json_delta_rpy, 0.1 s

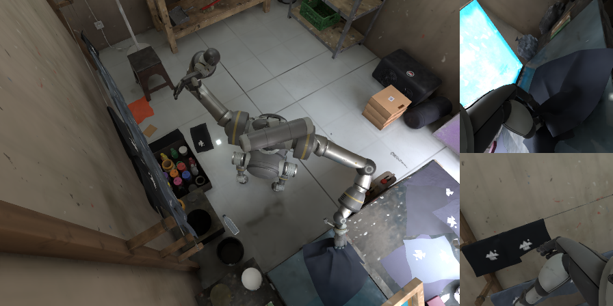R 351 -364 1411, 88 19 -44, 28 -95 16, 81, tips 13 -10 103, 18 89 104, 3 90 105, -11 90 102, -24 88 86. L 657 508 655, 13 28 -95, -99 -5 -15, 0, tips 14 -33 101, 18 -45 103, 3 -37 105, -11 -38 103, -23 -40 92. Camera 953 -10 2253, -42 -13 -90, -24 97 -3

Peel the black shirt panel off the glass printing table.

{"left": {"position": {"x": 1.9, "y": 0.2, "z": 18.6}, "rotation": {"roll": -0.6, "pitch": -1.1, "yaw": 0.4}}}
